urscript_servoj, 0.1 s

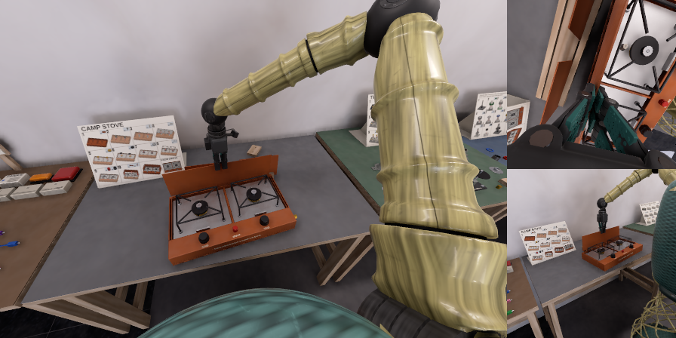R joints 127 25 44 106 -59 -56 -32, 716 -74 189, 0 3 -100, -100 0 0, 3. Torso joints 679. Base. Head -18 43. Camera 129 -26 694, 70 -23 -68, -31 -95 0
servoj([2.2250, 0.4379, 0.7669, 1.8509, -1.0322, -0.9823, -0.5659])
rq_move(249)
set_torso([0.679])
set_base([0.000, 0.000, 0.0000])
set_head([-0.3125, 0.7435])

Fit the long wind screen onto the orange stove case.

servoj([2.2206, 0.4472, 0.7672, 1.8509, -1.0295, -0.9765, -0.5721])
rq_move(255)
set_base([0.000, 0.000, -0.0002])
